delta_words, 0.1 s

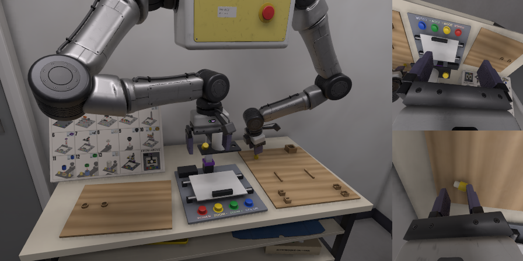R 280 521 975, 23 93 27, 31 19 -93, 36. L 37 314 600, 0 100 1, -97 0 -23, 94. Base. Camera 584, 0 41 91, 100 -1 0

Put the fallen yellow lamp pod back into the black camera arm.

R right 1 up 1 near 1 tipaway 3 ccw 7 tipright 5 L right 0 tipaway 0 B500500500
